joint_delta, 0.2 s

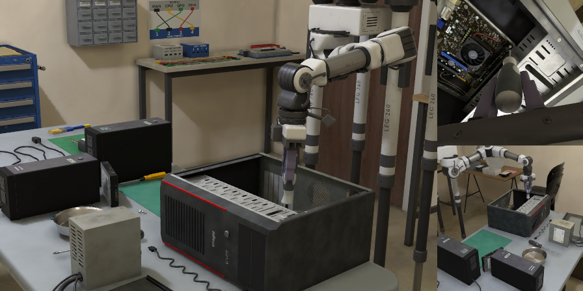R joints -72 107 102 85 72 77 -152, 749 295 246, 6 0 -100, 60 80 4, 31. Torso joints 675. Base. Camera 1837 1256 731, -64 -71 -28, -75 67 1

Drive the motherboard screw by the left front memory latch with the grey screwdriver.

R494495505504505493498491 B500500500
